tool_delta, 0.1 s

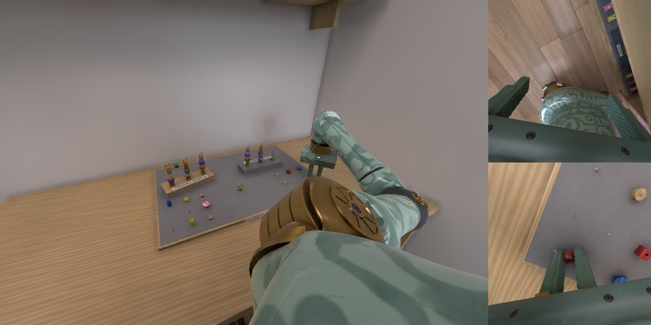R 253 413 553, 0 100 1, -89 0 45, 15. L -302 706 -154, 0 100 0, 28 0 96, 110. Base. Head -74 32. Camera 1287, 0 53 85, 100 0 0

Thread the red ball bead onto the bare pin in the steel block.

R500500488500500500485 L500500500 B500500500 E501500
